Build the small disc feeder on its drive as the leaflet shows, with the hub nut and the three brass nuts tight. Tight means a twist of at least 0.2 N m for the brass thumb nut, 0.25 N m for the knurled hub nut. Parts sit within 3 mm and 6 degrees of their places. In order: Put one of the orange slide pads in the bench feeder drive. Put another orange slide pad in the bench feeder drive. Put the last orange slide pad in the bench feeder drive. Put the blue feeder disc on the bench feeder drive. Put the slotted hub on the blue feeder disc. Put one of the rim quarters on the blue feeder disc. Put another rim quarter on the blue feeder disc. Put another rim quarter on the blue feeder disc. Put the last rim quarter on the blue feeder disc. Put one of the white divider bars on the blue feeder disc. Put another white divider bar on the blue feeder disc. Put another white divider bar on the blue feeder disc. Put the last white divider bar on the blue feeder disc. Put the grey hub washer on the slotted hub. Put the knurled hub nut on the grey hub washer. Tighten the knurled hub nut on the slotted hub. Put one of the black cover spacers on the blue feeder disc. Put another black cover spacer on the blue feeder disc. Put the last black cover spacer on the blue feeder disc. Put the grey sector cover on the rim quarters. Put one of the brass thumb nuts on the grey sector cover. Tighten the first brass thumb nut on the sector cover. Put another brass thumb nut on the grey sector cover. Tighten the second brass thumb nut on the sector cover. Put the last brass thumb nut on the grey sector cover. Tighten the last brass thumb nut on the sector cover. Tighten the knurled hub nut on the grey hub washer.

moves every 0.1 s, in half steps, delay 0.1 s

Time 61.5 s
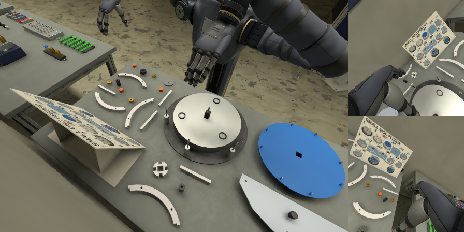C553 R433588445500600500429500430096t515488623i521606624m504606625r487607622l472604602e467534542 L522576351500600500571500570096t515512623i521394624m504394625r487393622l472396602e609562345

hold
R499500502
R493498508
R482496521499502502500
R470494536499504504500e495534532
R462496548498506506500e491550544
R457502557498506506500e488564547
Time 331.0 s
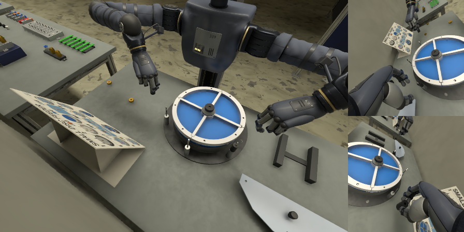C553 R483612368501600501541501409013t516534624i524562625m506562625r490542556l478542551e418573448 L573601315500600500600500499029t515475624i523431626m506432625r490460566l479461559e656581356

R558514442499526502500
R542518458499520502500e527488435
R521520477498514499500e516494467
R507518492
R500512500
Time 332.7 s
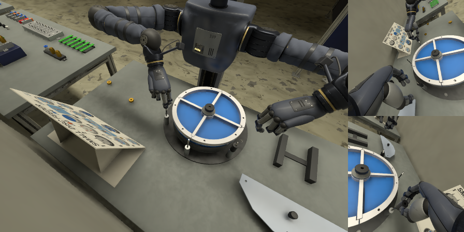C553 R493619358503600498526497403013t516534624i524562625m506562625r490542556l478542551e423574435 L573601315500600500600500499029t515475624i523431626m506432625r490460566l479461559e656581356

R500508500
R500508500
R500510500
R500512500
R500512500t500518493i498489496m500492497r500501500
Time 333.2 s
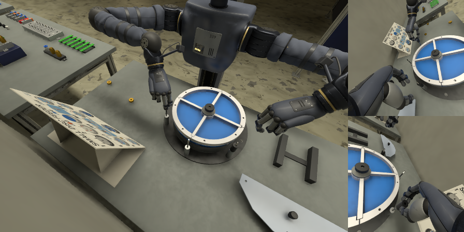C553 R493621358503600498526498403013t516534624i524562625m506562625r490542556l478542551e423575435 L573601315500600500600500499029t515475624i523431626m506432625r490460566l479461559e656581356

R500510500
R499510502
R499510502
R500512500
R500512500
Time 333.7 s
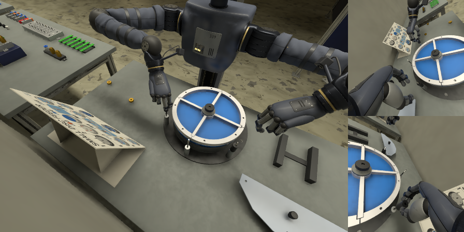C553 R493625358503600498526498403013t515534624i524562625m507563625r490543556l478542551e423577435 L573601315500600500600500499029t515475624i523431626m506432625r490460566l479461559e656581356

R500510500
R500510500
R500510500
R500510500
R500510500
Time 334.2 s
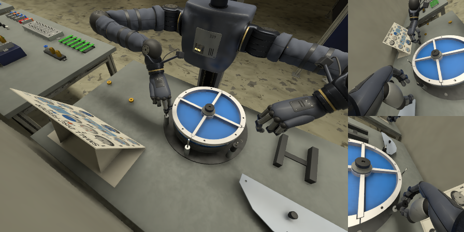C553 R493627358503600498526497403013t515534624i524562625m507563625r490543556l478542551e423578434 L573601315500600500600500499029t515475624i523431626m506432625r490460566l479461559e656581356

R500512500
R500512500
R500512500t503518494i498490497m499491497
R500512500
R500510500
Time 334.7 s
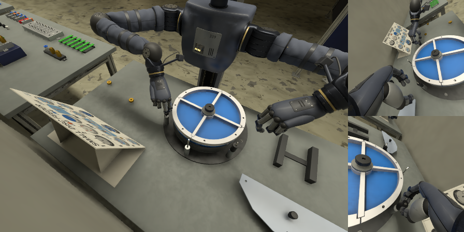C553 R494630358503600498526498403013t516534624i524562625m506562625r490543556l478542551e423580434 L573601315500600500600500499029t515475624i523431626m506432625r490460566l479461559e656581356

R500510500
R500510500
R500512500
R500512500
R500510500
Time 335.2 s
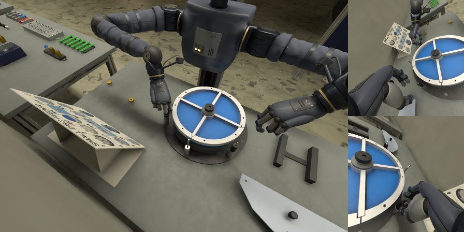C553 R494634358503600498526498403013t516533624i524562625m506562625r490543556l478542551e423582434 L573601315500600500600500499029t515475624i523431626m506432625r490460566l479461559e656581356

hold
hold
Rt500514495i498492497m500494497
R500502500500502500500t500505498i499497499m500498499
Rt500499500i500501500m500501500
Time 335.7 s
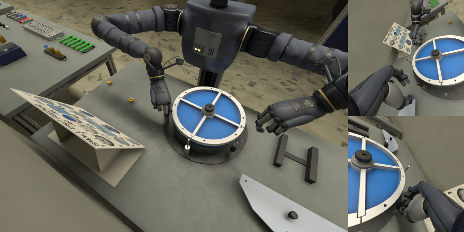C553 R494634358503600498525497403014t516533624i523562625m506562625r490543556l478542551e423583434 L573601315500600500600500499029t515475624i523431626m506432625r490460566l479461559e656581356

Rt500498500i501502500m500502500
Rt500497500i500503500m500503500
Rt500496500i500504500m500504500
Rt500495500i500505500m500505500r500498503l501498502
Ri500503500r500497504l500499503
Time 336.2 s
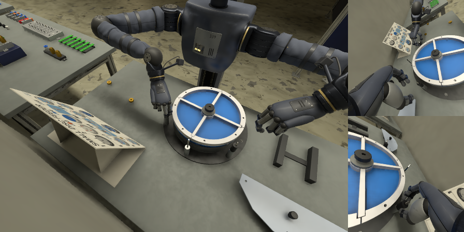C553 R494634358503600498525497403025t516527624i524567625m506567625r490542557l478541551e423583434 L573601315500600500600500499029t515475624i523431626m506432625r490460566l479461559e656581356

R499494502r500498506l501498505
R496470501t499499500l500499503e501476503
R489444502500502500500
R462436512500506500500r500500502l500500502
R431442522502510501500t500498500i500502500m500501500r500500502
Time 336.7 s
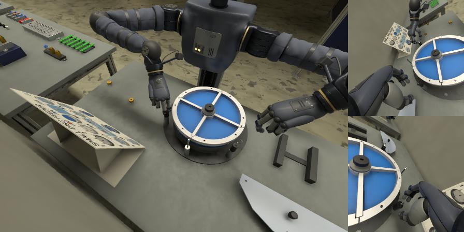C553 R488623360503600498522498402029t515525624i524569625m506569625r490540564l478539557e421577438 L574601315499600500600501499029t515475624i523431626m506432625r490460566l479461559e656581356

R407460529500514500500r500500502
R398482530500514500500r500500502l501500502
R398496532502512501500e483504585
R398498532502512501500e488504583
R396500532502514501500e491512580
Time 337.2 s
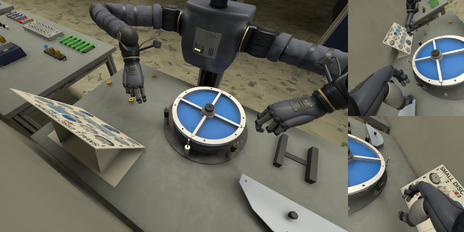C553 R463619367503600498511498401032t515524624i524570625m506570625r490540566l479539559e416577460 L573601315499600500600500499029t515475624i523431626m506432625r490460566l479461559e656581356

R396500532500514500500e497514571
R396502532500512500500e500512566
R396500532499512502500e504504561
R398500532502514501500
R398498530502514501500
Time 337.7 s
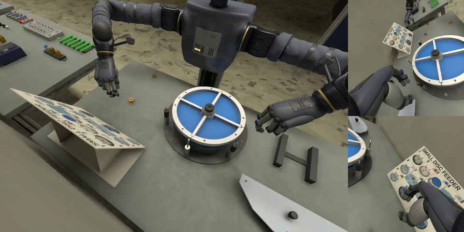C553 R435619376502600498498498400032t515523624i524570625m506570625r490540566l479539559e416580478 L573601315500600500600500499029t515475624i523431626m506432625r490460566l479461559e656581356

R397500530502512501500
R396502532499512502500
R396500532499514502500
R396498532502514501500
R398500532502512501500
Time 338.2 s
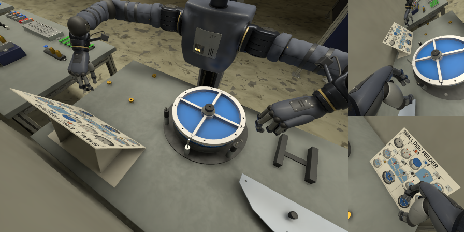C553 R404619384502600499485499401032t515523624i524570625m506570625r490540566l479539559e417582487 L573601315499600500600501499029t515475624i523431626m506432625r490460566l479461559e656581356

R398502532501512503500
R396500532499514502500
R397500530500514500500e500492494
R397500523500514500500
R394498512501514503500
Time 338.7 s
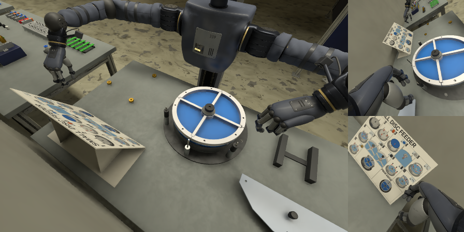C553 R375619392502600499473499404032t515523624i524570625m506570625r490540566l479539559e417582486 L573601315499600500600500499029t515475624i523431626m506432625r490460566l479461559e656581356

R398500490501512503500
R407500463501512503500
R437500431501514503500
R467504406501514503500
R487516396501514503500
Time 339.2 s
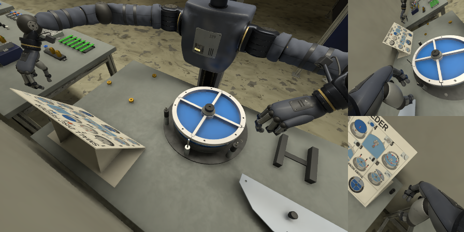C553 R358620379501600500463500407032t515523624i524570625m506570625r490540566l479539559e415581462 L573601315500600499600500499029t515475624i523431626m506432625r490460566l479461559e656581356

R499536400499514502500
R503562418499514502500e515516420
R501582441501512503500
R501580466499510502500
R501566484500508500500
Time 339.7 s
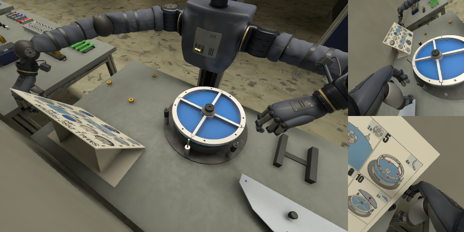C553 R357638360501600500452500412032t515523624i524570625m506570625r490540566l479539559e419586442 L573601315500600500600500499029t515475624i523431626m506432625r490460566l479461559e656581356

R500542494499506502500
R501524496499504502500
R502512501
hold
hold
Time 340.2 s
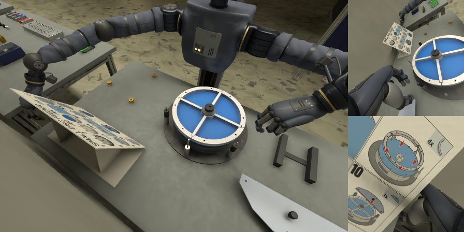C553 R358643360500600500450500414032t515523624i524570625m506570625r490540566l479539559e420589442 L573601315500600500600500499029t515475624i523431626m506432625r490460566l479461559e656581356

R500500500
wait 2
R500490500
R500484500
R498492499
R498506499
R500512500
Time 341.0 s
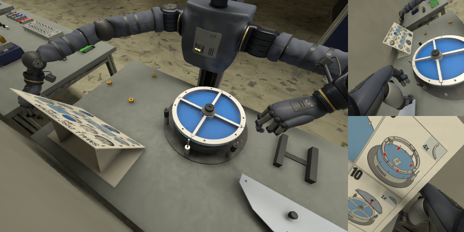C553 R357641360500600500450500414032t515523624i524570625m506570625r490540566l479539559e420589441 L573601315500600500600500499029t515475624i523431626m506432625r490460566l479461559e656581356

R500508500
R502504501
R502500501
hold
hold
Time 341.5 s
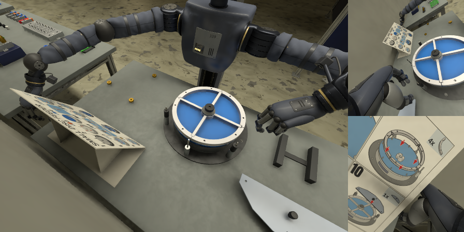C553 R358643360500600500450500414032t515523624i524570625m506570625r490540566l479539559e420589441 L573601315500600500600500499029t515475624i523431626m506432625r490460566l479461559e656581356

hold
R500490500
R500484500
R500494500
R500508500
R500512500
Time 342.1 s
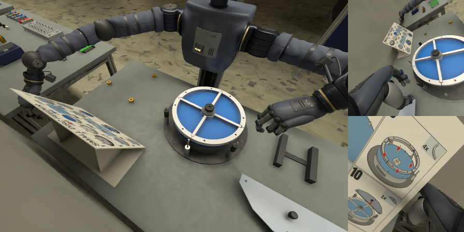C553 R357641360500600500450500414032t515523624i524570625m506570625r490540566l479539559e420589441 L573601315500600500600500499029t515475624i523431626m506432625r490460566l479461559e656581356

R500508500
hold
hold
hold
R500512500500502500500
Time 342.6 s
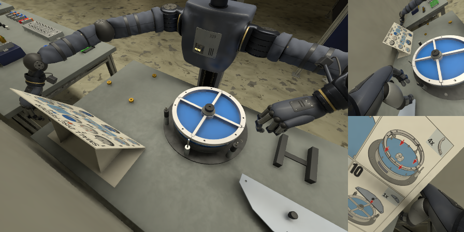C553 R357643360500600500450500414032t515523624i524570625m506570625r490540566l479539559e420589441 L573601315500600500600500499029t515475624i523431626m506432625r490460566l479461559e656581356

R498526499
R498534499
R500532500
R500526500
R499518502t500503500i500497500m500497500
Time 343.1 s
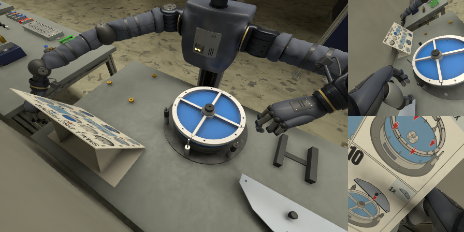C553 R357650359500600500449500414032t515523624i524570625m506570625r490540566l479539559e420593440 L573601315500600500600500499029t515475624i523431626m506432625r490460566l479461559e656581356

Rt500511500i500489500m500489500
R500502500t500511500m500489500
Rt500501500i499500500m500499500
Rt501507498i499498499m500499499r500500499l500500499
Rt502516495i499494498m500495497r500500497l500500497
